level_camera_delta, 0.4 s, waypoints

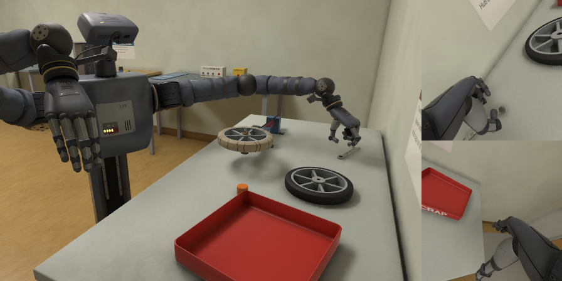R -235 212 516, 0 100 0, 55 0 -84, 96, tips 15 -12 123, 21 106 124, 4 106 125, -13 107 122, -28 104 102. L 474 380 983, 2 100 -4, -60 5 80, 19, tips 17 -23 106, 17 -71 107, 6 -43 75, -10 -41 66, -21 -39 60. Base. Camera 434, 0 35 94, 100 0 0

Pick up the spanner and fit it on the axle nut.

R500500500t500500500i500500500r500500500l500500500 L543511526500489499501t500500500i500500500m500500500r500500500l501500500 B500500500
